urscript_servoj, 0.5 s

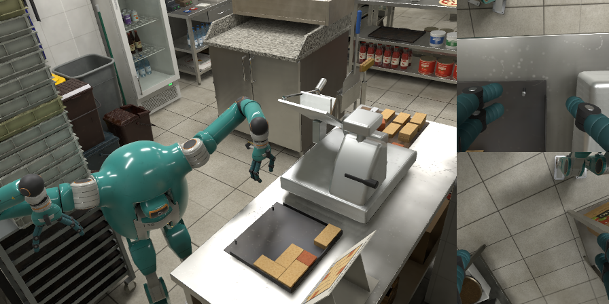R joints 134 118 -66 128 131 -115 -40, 271 -359 262, 0 0 -100, 0 100 0, 126, tips 0 -75 146, 12 74 147, -12 74 147. L joints 118 135 -76 129 -66 100 128, 274 451 169, 1 1 -100, -27 96 1, 64, tips 0 43 146, 12 -39 147, -12 -38 147. Torso joints 403. Base. Camera 1433 -196 1190, -76 33 -56, 46 88 -12
servoj([2.3395, 2.0511, -1.1468, 2.2331, 2.2882, -2.0059, -0.7003]) # right
rq_move(0) # right
set_thumb([0.000, -0.075, 0.146]) # right
set_index([0.012, 0.074, 0.147]) # right
set_middle([-0.012, 0.074, 0.147]) # right
servoj([2.0629, 2.3527, -1.3326, 2.2518, -1.1530, 1.7394, 2.2333]) # left
rq_move(125) # left
set_thumb([0.000, 0.043, 0.146]) # left
set_index([0.012, -0.039, 0.147]) # left
set_middle([-0.012, -0.038, 0.147]) # left
set_torso([0.403])
set_base([0.000, 0.000, 0.0000])

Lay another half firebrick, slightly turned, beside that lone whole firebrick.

servoj([2.3380, 2.0515, -1.1483, 2.2347, 2.2867, -2.0041, -0.7008]) # right
servoj([2.0852, 2.4325, -1.3066, 2.3036, -1.1013, 1.7786, 2.2145]) # left
rq_move(128) # left
set_thumb([0.000, 0.040, 0.146]) # left
set_index([0.012, -0.040, 0.147]) # left
set_middle([-0.012, -0.040, 0.147]) # left
set_base([0.000, 0.000, 0.0003])
